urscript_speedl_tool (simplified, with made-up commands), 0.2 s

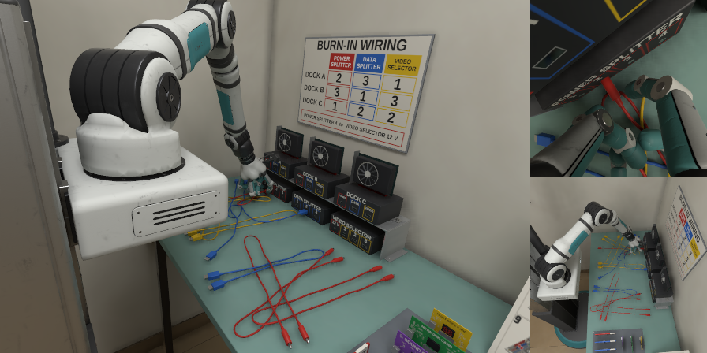R 16 475 1087, 39 87 28, -71 48 -51, 39, tips 0 28 100, 24 -8 146, 16 22 108, -16 22 108, -23 -7 146. Base. Camera 1305, 2 36 93, 100 -6 0

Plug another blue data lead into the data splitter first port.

speedl(in_tool([-0.036, 0.009, -0.167, 0.05, -0.28, -0.38]), a=5)
rq_move(193)
set_thumb([0.000, 0.000, 0.000])
set_index([0.000, 0.000, 0.000])
set_middle([0.000, 0.000, 0.000])
set_ring([0.000, 0.000, 0.000])
set_little([0.000, 0.000, 0.000])
set_base([0.000, 0.000, 0.00])
